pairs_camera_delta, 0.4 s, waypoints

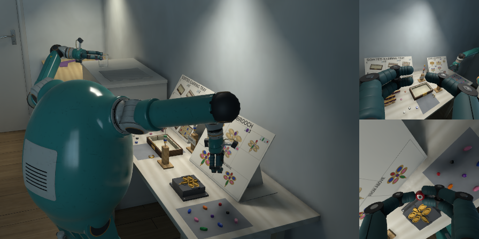R 155 195 1586, 13 90 41, -32 43 -85, 10, tips 0 -15 130, 12 12 130, -12 13 130. L -394 -315 2048, 98 14 -11, -14 23 -96, 21, tips 0 20 129, 12 -18 130, -12 -18 130. Base. Camera 846, 2 -94 -34

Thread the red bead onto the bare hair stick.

R: position x=-57 y=-53 z=+56 rotation rx=+0.2 ry=-1.2 rz=+3.1 grip=-2 thumb thumb_x=+0 thumb_y=+1 thumb_z=+0 index index_x=+0 index_y=-1 index_z=+0 middle middle_x=+0 middle_y=-1 middle_z=+0 | L: position x=+0 y=+0 z=+0 grip=-1 thumb thumb_x=+0 thumb_y=+0 thumb_z=+0 index index_x=+0 index_y=+0 index_z=+0 middle middle_x=+0 middle_y=+0 middle_z=+0 | base forward=+0 left=+0 turn_left=+0.0
